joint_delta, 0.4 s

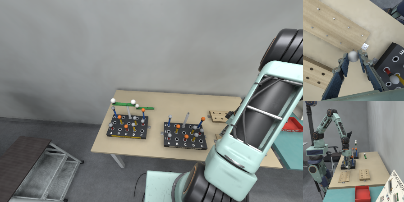R joints 31 42 -12 110 16 30 -98, 381 -300 76, 0 0 -100, -70 72 0, 29. Torso joints 422. Base. Camera -1 140 757, 67 5 -74, 7 -100 0

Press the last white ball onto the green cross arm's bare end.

R418402459512473594535472 B500500500
